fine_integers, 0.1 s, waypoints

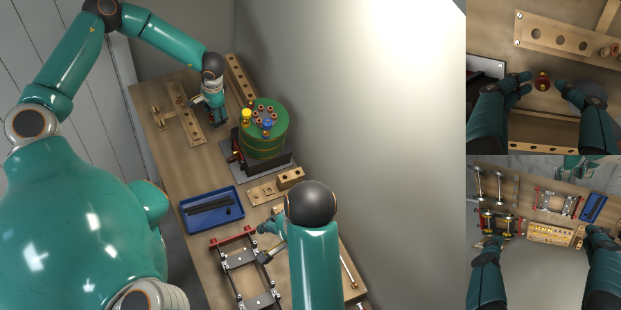R 295 -302 405, 1 -1 -100, 0 100 -1, 126, tips 0 -75 146, 12 74 147, -12 74 147. L 498 232 45, 0 2 -100, 9 100 2, 36, tips 0 27 146, 12 -26 147, -12 -26 147. Base. Camera 30 -445 1277, 31 38 -87, 80 -61 2
29457,-30242,40472,-13,31349,-83,12610,0,-7489,14558,1152,7366,14673,-1151,7366,14673,49754,23234,4496,-1371,-31346,-241,3610,0,2714,14566,1151,-2596,14664,-1151,-2616,14691,0,0,0

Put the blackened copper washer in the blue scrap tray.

29416,-30208,40443,4,31381,9,12610,0,-7487,14559,1151,7361,14675,-1152,7361,14675,49753,23235,5694,-1361,-31279,-205,3649,0,2782,14562,1151,-2611,14658,-1151,-2694,14686,-1,0,0
